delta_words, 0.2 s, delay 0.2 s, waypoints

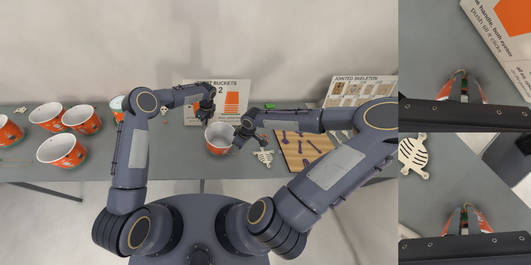R 203 635 359, 0 100 -1, -69 -1 -73, 10. L 33 634 521, 0 100 0, 69 0 73, 10. Base. Head 0 54. Camera 777, 0 81 58, 100 0 0

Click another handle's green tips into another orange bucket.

R left 2 down 2 away 2 tipaway 0 close 10 L right 2 down 2 near 2 cw 1 close 10 B500500500 E500500
